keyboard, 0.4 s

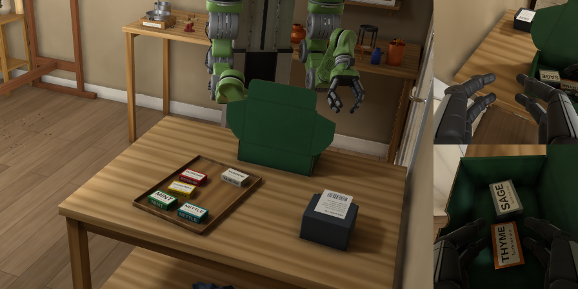R 232 774 1473, 62 74 -25, -37 0 -93, 59, tips 18 -38 147, 18 37 147, -18 37 146, -18 -37 146. L 454 646 1538, -2 65 -76, -100 0 2, 31, tips 18 23 147, 18 -24 147, -18 -24 147, -18 24 147. Base. Camera 808, 2 46 89, 100 -5 0

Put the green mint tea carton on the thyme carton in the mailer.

R> a14 r65 w6 e1 l1
